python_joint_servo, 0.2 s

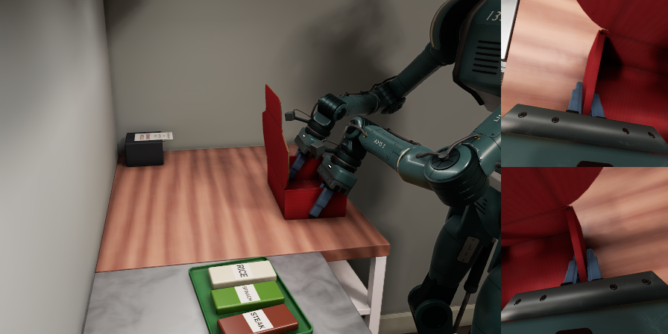R joints 26 39 -46 108 24 -75 44, 489 -201 28, 50 3 -86, 7 -100 1, 11. L joints 49 18 -80 99 21 -88 83, 461 28 22, 49 5 -87, 10 -100 -1, 9. Torso joints 491. Base. Camera 655 1067 508, -4 -94 -34, -100 4 0
right.servo_j([0.446, 0.685, -0.799, 1.882, 0.424, -1.303, 0.764])
right.gripper.move(0.011)
left.servo_j([0.847, 0.312, -1.404, 1.719, 0.374, -1.529, 1.444])
left.gripper.move(0.009)
torso.move(0.491)
base.move(0.000, 0.000, 0.000)

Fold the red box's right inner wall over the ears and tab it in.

right.servo_j([0.435, 0.652, -0.825, 1.825, 0.374, -1.293, 0.782])
right.gripper.move(0.009)
left.servo_j([0.838, 0.308, -1.420, 1.705, 0.346, -1.513, 1.458])
torso.move(0.490)
